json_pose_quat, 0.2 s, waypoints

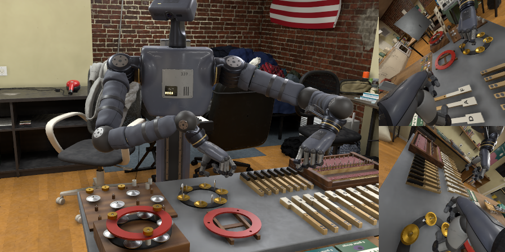R 450 119 63, 3 2 -100, 23 97 3, 31, tips 16 16 107, 16 79 108, 6 44 74, -10 41 66, -21 39 59. L 559 385 131, 0 0 -100, -50 87 0, 31, tips 16 -15 107, 16 -79 108, 6 -44 74, -9 -40 66, -21 -39 59. Base. Camera 1655 -99 584, -96 9 -27, 9 100 3
{"right": {"position": [0.450, 0.119, 0.063], "rotation": [0.016, 0.118, 0.993, 0.011], "gripper": 0.031, "thumb": [0.016, 0.016, 0.107], "index": [0.016, 0.079, 0.108], "middle": [0.006, 0.044, 0.074], "ring": [-0.010, 0.041, 0.066], "little": [-0.021, 0.039, 0.059]}, "left": {"position": [0.559, 0.385, 0.131], "rotation": [0.001, -0.258, 0.966, -0.002], "gripper": 0.031, "thumb": [0.016, -0.015, 0.107], "index": [0.016, -0.079, 0.108], "middle": [0.006, -0.044, 0.074], "ring": [-0.009, -0.040, 0.066], "little": [-0.021, -0.039, 0.059]}, "base": [0.000, 0.000, 0.000]}

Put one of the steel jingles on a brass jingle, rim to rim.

{"right": {"position": [0.463, 0.076, 0.071], "rotation": [0.009, 0.136, 0.991, 0.004], "thumb": [0.015, 0.015, 0.107], "index": [0.016, 0.079, 0.107], "middle": [0.006, 0.044, 0.073], "ring": [-0.010, 0.040, 0.066]}, "left": {"position": [0.559, 0.385, 0.132], "index": [0.015, -0.079, 0.108], "middle": [0.006, -0.043, 0.073], "little": [-0.021, -0.039, 0.060]}}
